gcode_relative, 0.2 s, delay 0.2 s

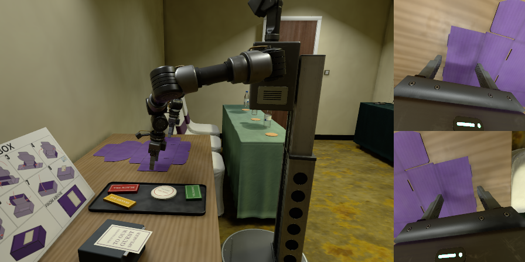R 629 -291 851, 16 10 -98, 14 -99 -8, 80. L 558 191 851, 18 -5 -98, 15 -99 8, 80. Base. Camera 146 1204 1299, 19 -95 -26, -98 -20 1

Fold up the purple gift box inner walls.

T1 G91 G1 X0.5 Y0.6 Z-3.2
T2 G91 G1 X-0.4 Y0.2 Z-4.1
